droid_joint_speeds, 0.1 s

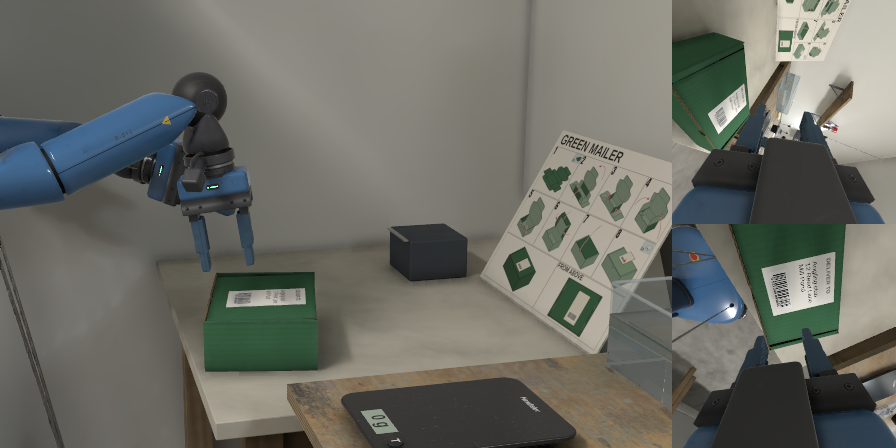R joints -18 -2 114 -3 -105 -69, 430 -117 997, 15 -1 -99, 99 -8 15, 50. L joints -30 -27 118 155 17 -59, 438 39 1061, 89 -37 -26, 27 -2 96, 50. Torso joints 830. Base. Camera 418 -1517 1379, 11 97 -23, 99 -12 0

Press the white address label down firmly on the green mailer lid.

[0.70, -0.22, 0.53, 0.10, -0.27, -0.68, 0.47, -0.01, 0.00, 0.00, -0.02, 0.00, 0.02, 0.46, 0.000, 0.000, 0.000, 0.00]
